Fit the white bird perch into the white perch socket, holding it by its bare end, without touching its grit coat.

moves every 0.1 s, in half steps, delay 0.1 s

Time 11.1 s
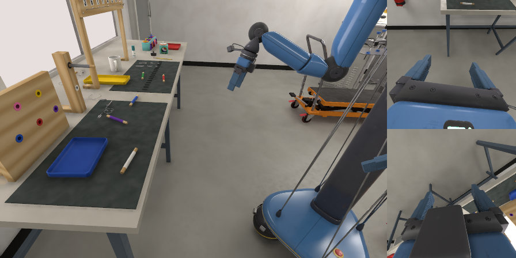C535 R549587456472596493453480414094e637556437 L606584323418557510520511597094e721555360

hold
B501499500
B505496501
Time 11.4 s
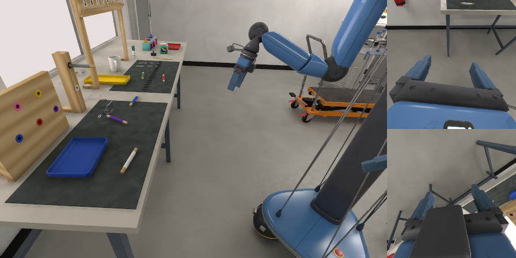C535 R548587456472596493453480414094e637556437 L606584323418557510520511597094e721555360

B509492503
B514488504
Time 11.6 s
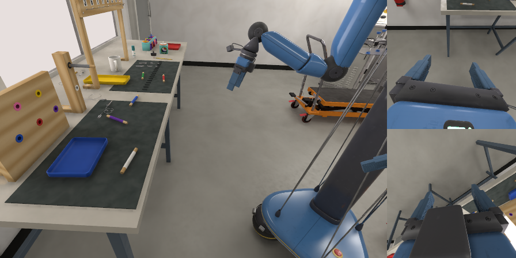C535 R546587456472596493454480414094e634556437 L604584322418556510519511597094e719555360

B519485505
B523481507
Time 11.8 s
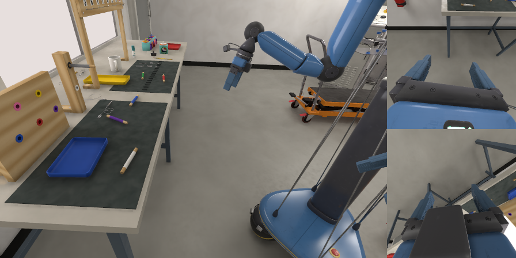C535 R541587455472596492454480413094e629556437 L600584322418556509519511598094e714555360

B526478508
B530475509
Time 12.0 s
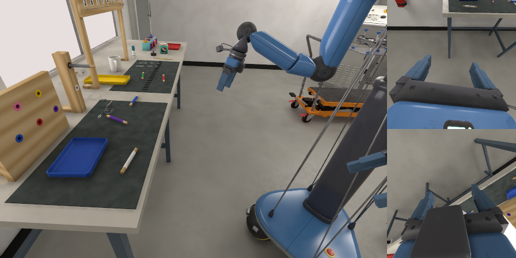C535 R532587453472596492455480413094e621556437 L593584321418557508517511598094e707555361

B533473510
B536470510
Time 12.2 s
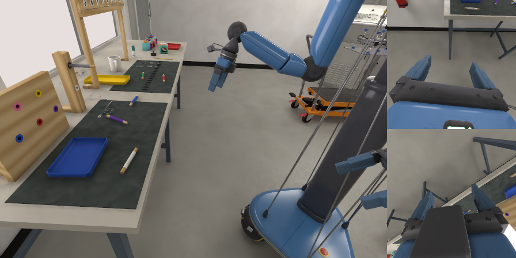C535 R522587451472596492457480412094e611556436 L585584320418557507516511598094e698555362

B538468511
B540467512
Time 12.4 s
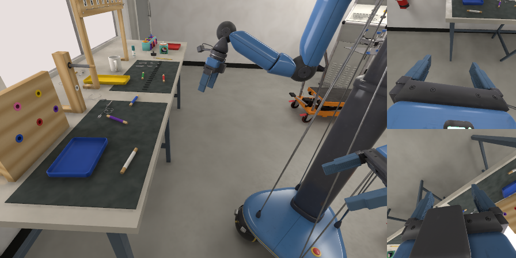C535 R510587449472596491458480411094e600556435 L575584319418557505514511598094e688555362

B541466512
B542465512
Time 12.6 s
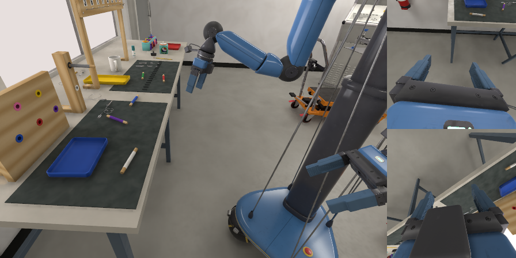C535 R497587446473596491460480411094e587556434 L565584317418557504512511599094e677555363

B542465512
B542466512
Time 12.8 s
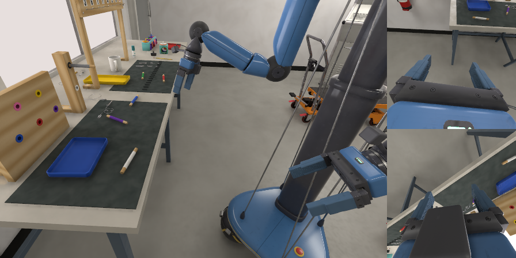C535 R485587443473596490461480410094e574556433 L554584316418557502511511599094e666555363

B542466512
B540467512
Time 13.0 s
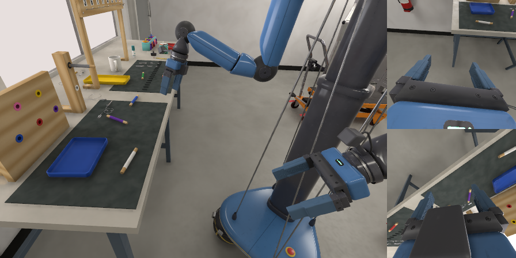C535 R472587440473596490463480409094e562556431 L544584314418557501509511599094e654555363

B538468512
B536470511
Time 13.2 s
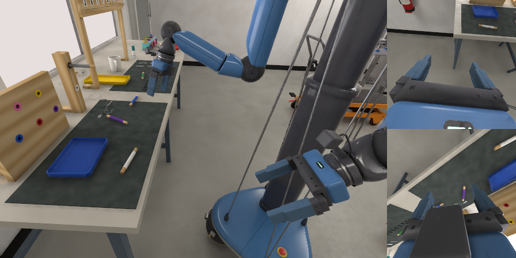C535 R460587436473596489465480409094e550556429 L534584311418557499507511599094e644555363

B533472510
B530475509
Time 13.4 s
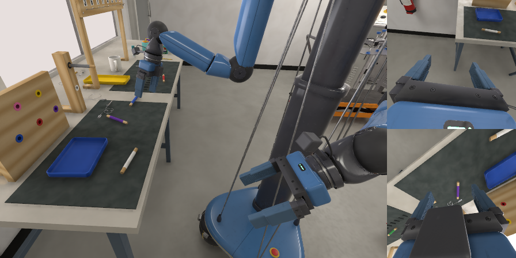C535 R450587433474596489466480408094e540556427 L526584309418557498505511599094e635555363

B527478508
B523481506
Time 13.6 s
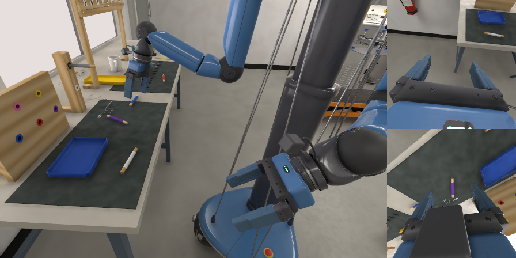C535 R441587430474596488467480408094e532556426 L519584308418557497504511599094e628555362

B518485505
B514488504
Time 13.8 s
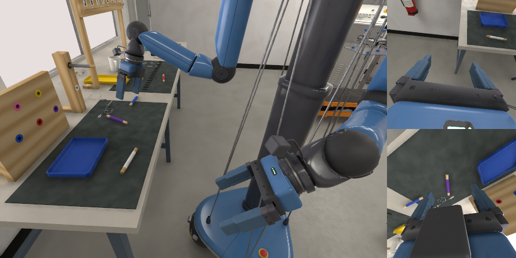C535 R435588429474596488468480407094e526556425 L514584306418557496503511599094e622555362

B510492503
B505496502
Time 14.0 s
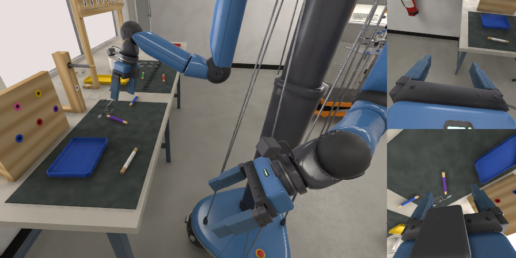C535 R432587428474596488469480407094e523556424 L512584306418557496503511599094e619555362

hold
hold
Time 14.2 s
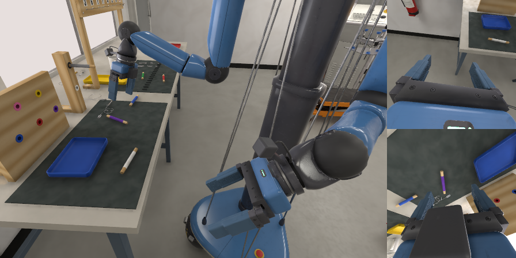C535 R432587427474596488469480407094e523556424 L511584306418557496503511599094e619555362

hold
hold
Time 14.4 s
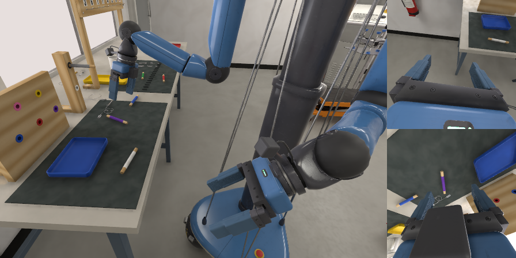C535 R433587427474596488469480407094e523556424 L512584306418557496503511599094e619555362

hold
hold
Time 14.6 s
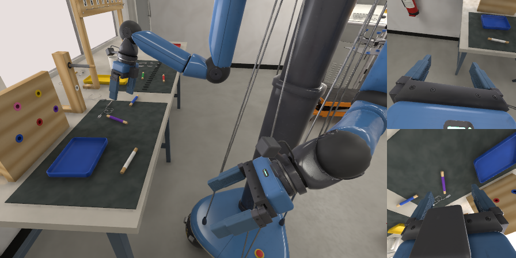C535 R432587427474596488469480407094e523556424 L512584306418557496503511599094e619555362

R501502496499504498460
R505504491499510498460
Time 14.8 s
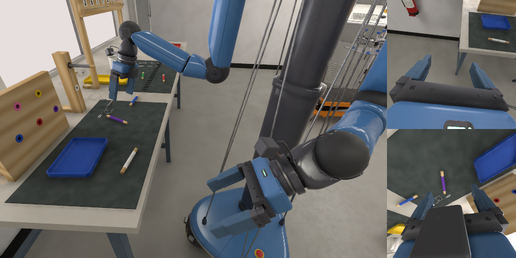C535 R432587427474596488468480408094e523556424 L512584306418557496503511599094e619555362

R509508484497516495460
R513512476496522493500
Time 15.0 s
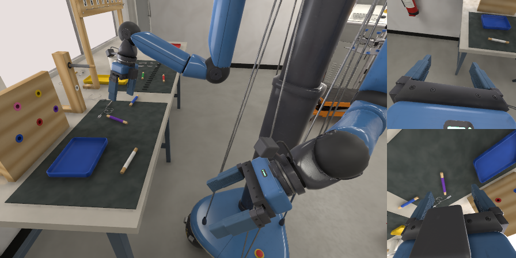C535 R433588425475596489462479410087e523556424 L512584306418557496503511599094e619555362

R514516471496528491463
R514520464496532491500
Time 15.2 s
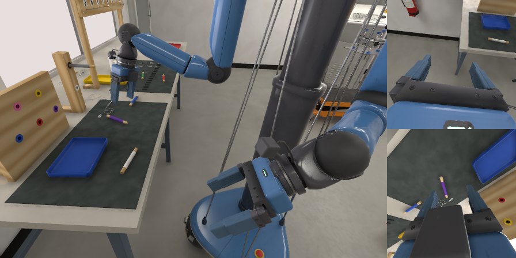C535 R435590422477597490452480415058e524556423 L512584306418557496503511599094e619555362

R514520462496534491500
R516518465496534491500
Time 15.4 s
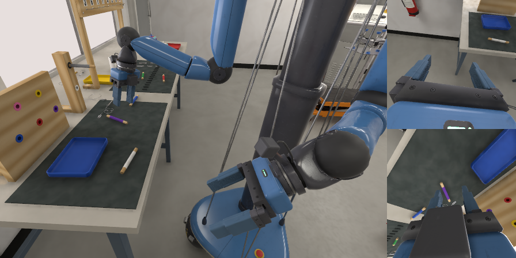C535 R436592418480598491440481422050e525556423 L512584306418557496503511599094e619555362

R516518465496534491500
R516518465497534489500
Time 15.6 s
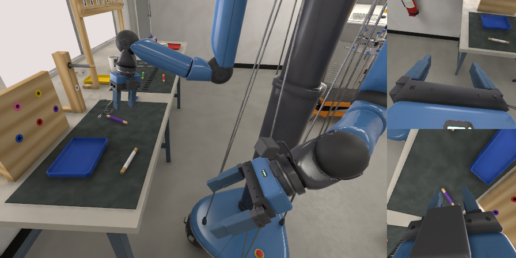C535 R438595414482598493430482431050e526557423 L512584306418557496503511599094e619555362

R516518465496534491500
R516518465496536491500
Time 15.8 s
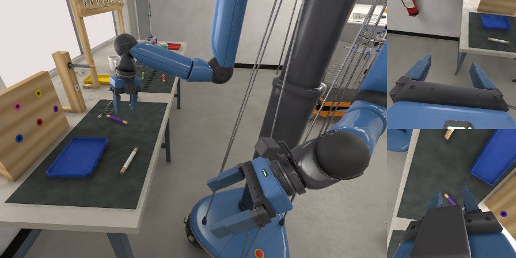C535 R440597410485599494421484441050e526557423 L512584306418557496503511599094e619555362

R516520465496536491500
R516520465498534491500
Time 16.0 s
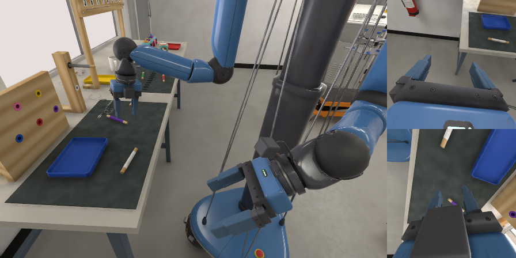C535 R441599406488599495413486453050e526557423 L512584306418557496503511599094e619555362

R516518465500534492500
R516518465500536492500
